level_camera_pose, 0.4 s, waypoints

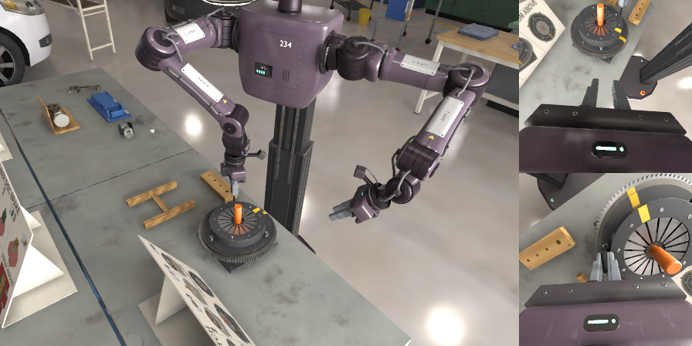R -44 811 959, -1 100 0, 27 0 -96, 6. L 252 700 747, -60 74 31, 46 0 89, 24. Base. Camera 951, 3 61 79, 100 -5 0
R489703490499600500527500404006 L563675437440574531546500589024 B500500500

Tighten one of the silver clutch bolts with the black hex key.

R489703490499600500561500421000
